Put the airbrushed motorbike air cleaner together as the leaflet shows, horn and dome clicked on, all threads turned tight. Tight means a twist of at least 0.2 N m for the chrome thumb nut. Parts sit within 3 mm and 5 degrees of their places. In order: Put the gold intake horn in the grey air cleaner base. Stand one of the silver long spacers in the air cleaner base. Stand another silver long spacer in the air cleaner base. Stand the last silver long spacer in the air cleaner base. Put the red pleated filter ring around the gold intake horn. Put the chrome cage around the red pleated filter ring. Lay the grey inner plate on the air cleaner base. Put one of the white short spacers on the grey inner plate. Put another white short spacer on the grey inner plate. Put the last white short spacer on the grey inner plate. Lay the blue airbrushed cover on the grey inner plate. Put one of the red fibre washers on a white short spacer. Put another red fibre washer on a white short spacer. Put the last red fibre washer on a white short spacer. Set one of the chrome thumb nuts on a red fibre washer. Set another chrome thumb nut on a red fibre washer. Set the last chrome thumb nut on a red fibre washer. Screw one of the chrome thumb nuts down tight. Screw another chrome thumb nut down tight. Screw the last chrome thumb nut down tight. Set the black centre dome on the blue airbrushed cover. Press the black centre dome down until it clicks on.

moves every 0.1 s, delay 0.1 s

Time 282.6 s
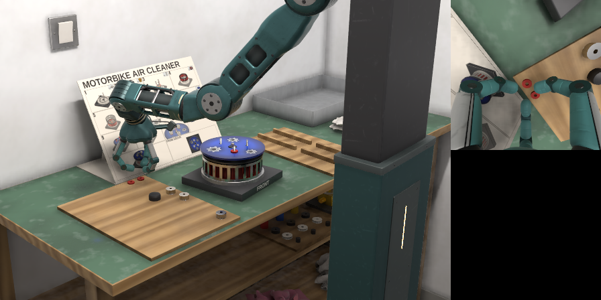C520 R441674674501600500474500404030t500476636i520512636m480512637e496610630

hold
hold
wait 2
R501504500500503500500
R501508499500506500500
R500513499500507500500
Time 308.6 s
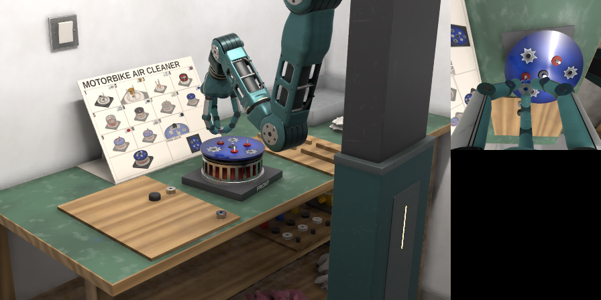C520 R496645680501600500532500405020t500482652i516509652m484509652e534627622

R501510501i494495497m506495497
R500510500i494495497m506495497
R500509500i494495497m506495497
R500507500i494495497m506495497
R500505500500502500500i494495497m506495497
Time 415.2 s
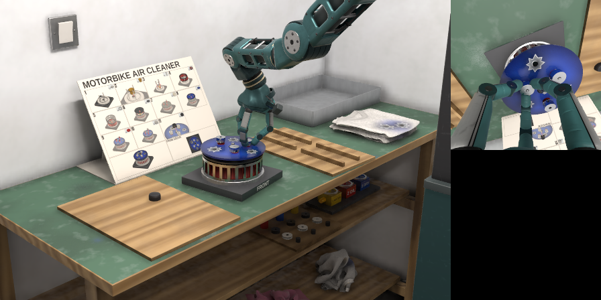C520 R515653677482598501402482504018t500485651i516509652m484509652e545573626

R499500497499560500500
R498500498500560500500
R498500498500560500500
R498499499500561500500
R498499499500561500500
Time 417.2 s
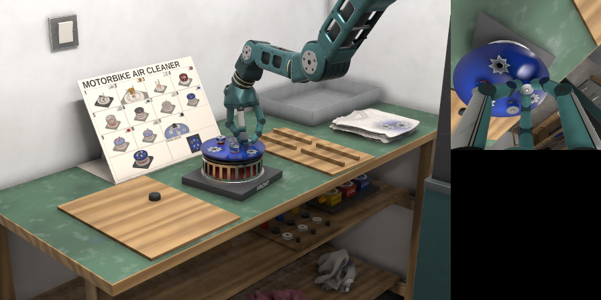C520 R514653678513599489578483440018t500484651i516509652m485509652e555584618

R502500499i470484479m528487481
Rt500515493i477488486m522490487
Rt500505498i492496496m508496496
R502500499500498499500t500499500i501500500m499500500
R502500499501496499500t500499500m499501500
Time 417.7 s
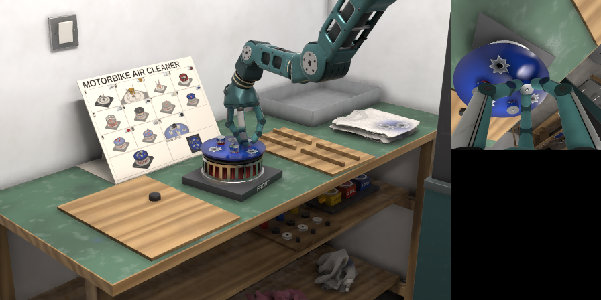C520 R514653678512599489578483439019t500483651i516509652m485509652e556584618

R502500499501491500500t500499500i501500500m498501500
R502500499502476502500t500498500i501501500m498501500
R502500499502461504500t500497499i503502499m497502499
R501500500502454505500t500497499m497502500
R501501500501453506500i502501500m498501500
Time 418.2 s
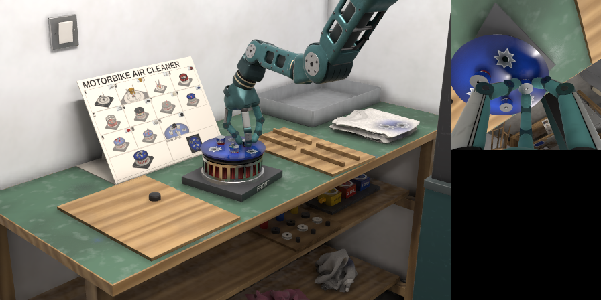C520 R514653677513599495593486467026t500479652i519511652m482510652e557585618

R501501501500452506500
R501501501499452506500m499501500
R500501502498456506500t500499501
R500502502497459505500
R500502501498470503500t500499501i501500500
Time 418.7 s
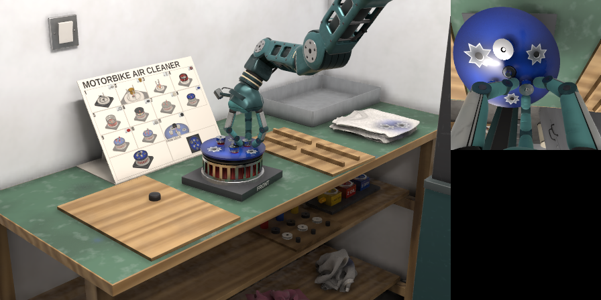C520 R514653677503600502588497547030t500477651i521512652m480512652e557578627

R501501499499484501500t500499501
Ri502501501
Rm499501501
Rt500499501i502501501
R500502500t500504500i497498500m503498500
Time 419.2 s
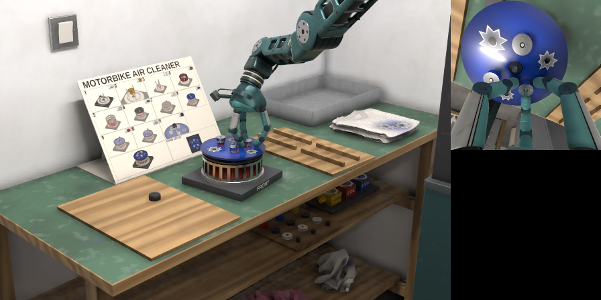C520 R514653677500600500572500570031t500477652i521512652m479512652e554570635

Rm504498500
Rt500505500i496498500
Rt500505500i496498500m504498500
Rt500499500i496498500m504498500
Rt500499500i500500501m504498500
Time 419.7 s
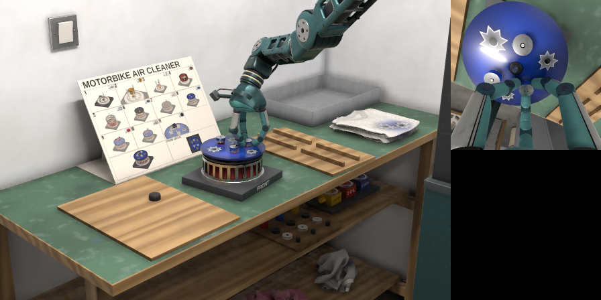C520 R514653677500600500572500570023t500481653i518510652m483510652e554570635

Rt500505498i495497498m505497498
Rt500516493i483490490m517490490
Rt500524488i472484481m527485481
Rt500525486i470483478m529483478
R501501500500505500500
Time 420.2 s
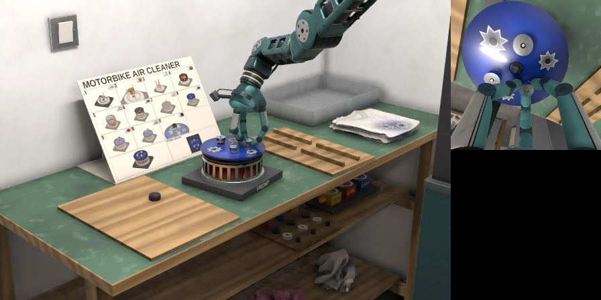C520 R514653677500600500572500570018t500483652i516509652m486508651e554570635

R501501500500512500500
R501501500500522500500m528484479
R501501500500532499500
R501501500500539499500
R501501500500541500500
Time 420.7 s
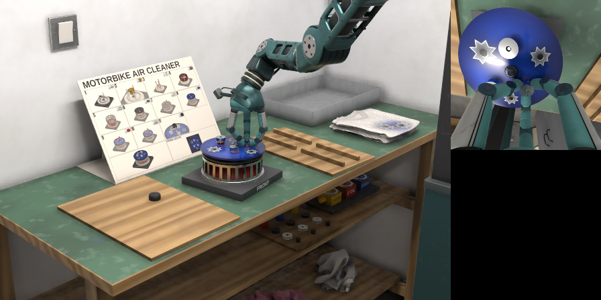C520 R514653677500600500591500542018t500483652i516509652m486508651e557577628

R502501499500541500500
R502501498500542500500
R502501498500542499500
R502501497500542500500i472485480m530484479
R500502498501542500500
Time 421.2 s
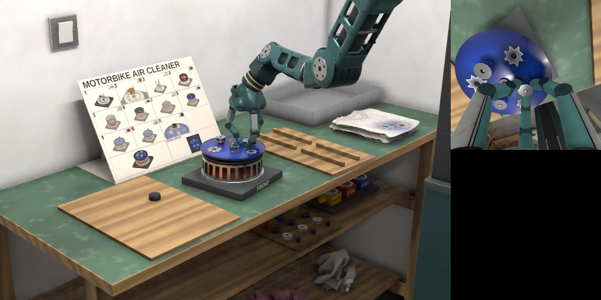C520 R515653677500600499597500474017t500482652i515508651m486508651e562587616

R500502500501542500500i472485480m527486480
R501502502500533499500i470484480m525486482
R502501501500518500500
hold
Ri469483478m525487482
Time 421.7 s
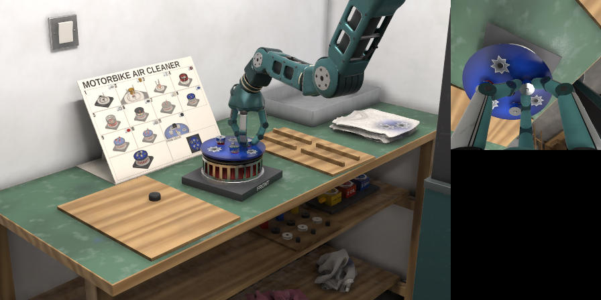C520 R514653677499600500573501432017t500483652i517510652m488507650e562591609

Ri469483478m525487482
Ri469483478m525487482
Ri469483478m525488482
Rt500516492i478488488m517492490
R503501501500501499500t500504498i494497498m504498498
R503500501500499499500t500499500i501500500m499500500
R503500500500498500500t500499500
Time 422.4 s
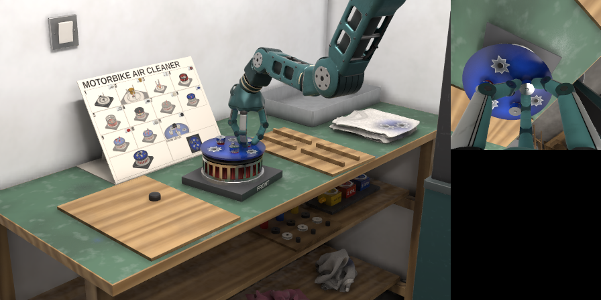C520 R514653677500600500574500432019t500482652i518510652m487508651e562591609

R503500500500496500500t500499500i502501500m499501500
R502499501499489499500t500499500i502501500m499501500
R501499501498478497500t500495499i504503500m494503500
R500499501497463494500t500495499i503502500m493504500
R499498501497451493500t500495500m494504501
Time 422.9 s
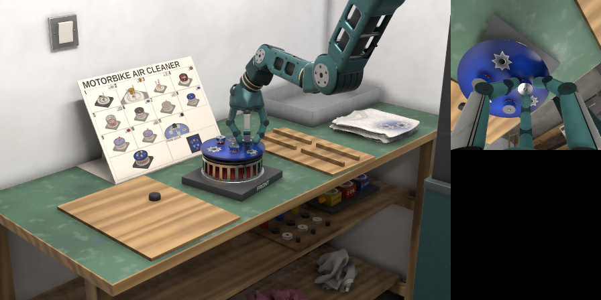C520 R515653677503600498587497451028t500477652i521512652m483510651e561589611

R498497501498445492500
R499498500500444493500t500500501
R499498499501444494500
R500499498501444496500
R500499499501444498500
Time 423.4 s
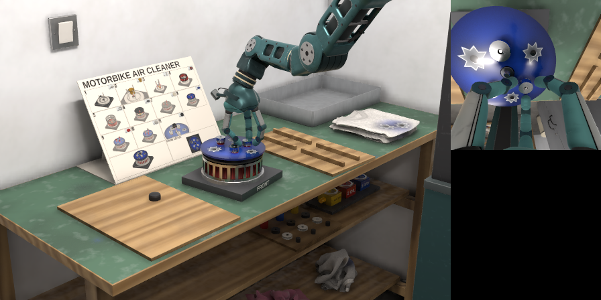C520 R514652677515599507588484544035t500475653i523513652m478513652e555580624

R500499499501444500500
R501500500500443500500
R501500500500443500500
R501499500499444500500
R501500500499444500500
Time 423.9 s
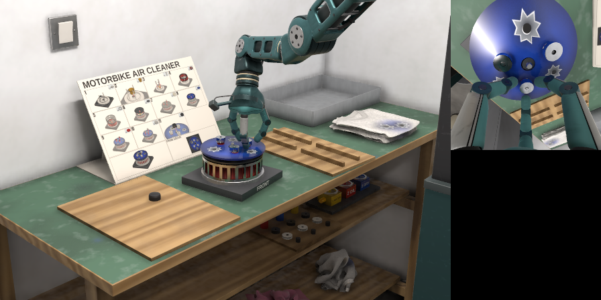C520 R515652677502598518511482598034t500475653i523513652m478513652e549572630

R501500500500444500500
R500500500500444500500
R500500500500444500500
R500499501500444500500
R501500500500444500500
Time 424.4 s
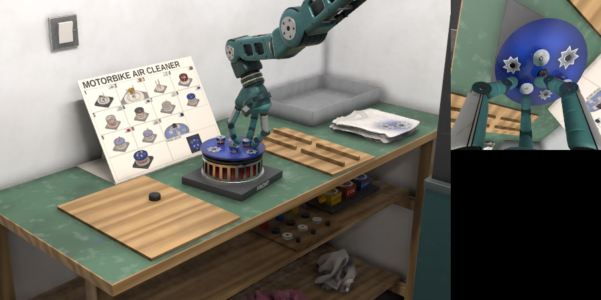C520 R515652677486598511424482563034t500475653i523513652m478513652e544568632

R500500501500444500500
R500500501500444500500
R499500501501444500500
R500500500501444500500
R500498500500445500500
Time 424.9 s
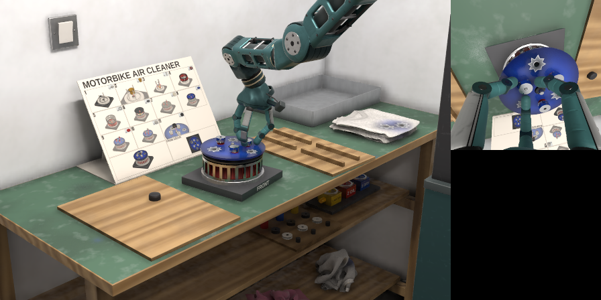C520 R515652677483598495406482470034t500475653i523513652m478513652e546575625

R500495500500449500500
R500492500500453500500
R499489500500455500500
R499487501500460500500
R500490501501470500500
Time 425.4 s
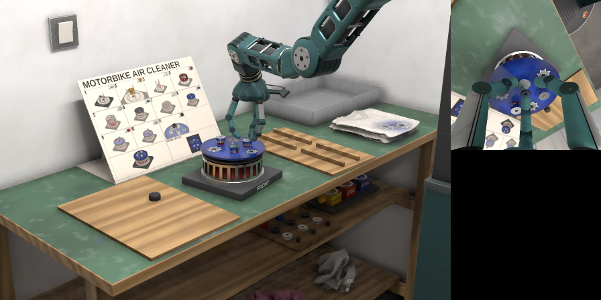C520 R514648677493598483462482409034t500475653i523513652m478513652e550582618

R500493500501480500500
R500498499500490500500
R500499500
hold
hold
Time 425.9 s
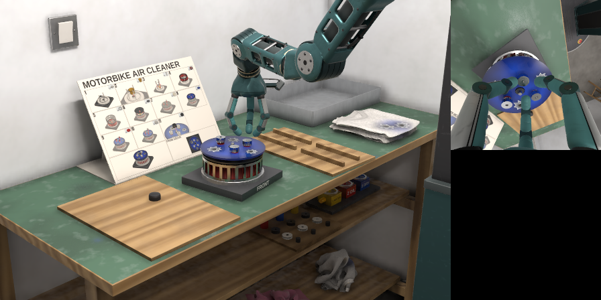C520 R515646677498599483485483403034t500475653i523513652m478513652e552584617

hold
hold
B506500500
B520500500
B535500500
B543500500
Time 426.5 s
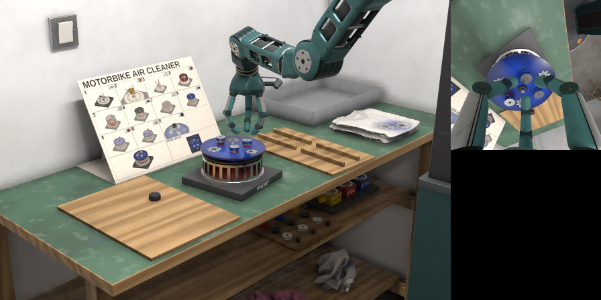C520 R512645680497599483485483403034t500475653i523513652m478513652e550584619

B540500500
B527500500
hold
hold
hold
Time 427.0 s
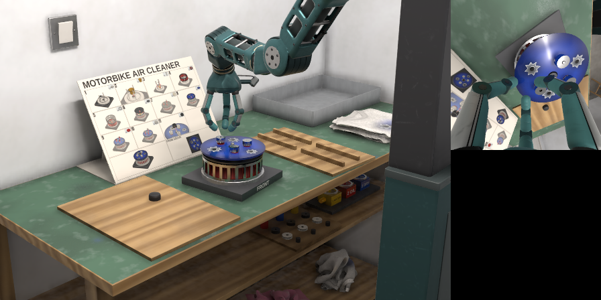C520 R499647691498598482485482403034t500475653i523513652m478513652e538583629

hold
hold
hold
hold
hold
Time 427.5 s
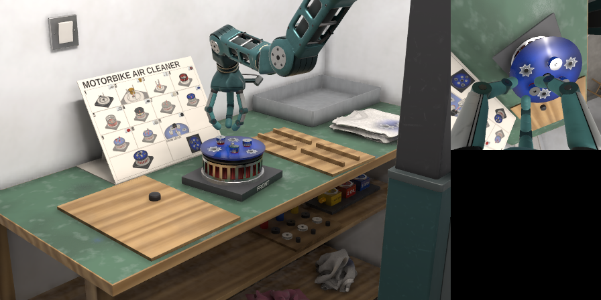C520 R500646690498598483485483403034t500475653i523513652m478513652e539584629

hold
hold
R500499499500494500500
R497500499500488500500
R495500494502479500500
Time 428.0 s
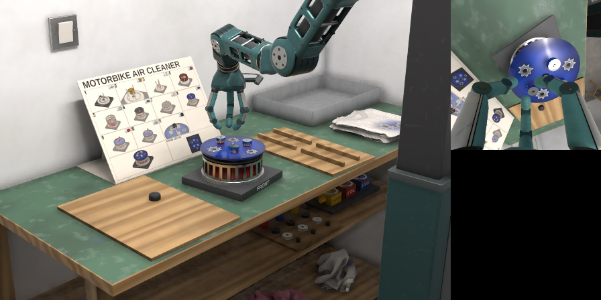C520 R501645689498598483490483402034t500475653i523513652m478513652e539584629

R494499487503471500500
R494498482504467500500
R494498481504468501500
R495500485503475502500
R496501491501482501500
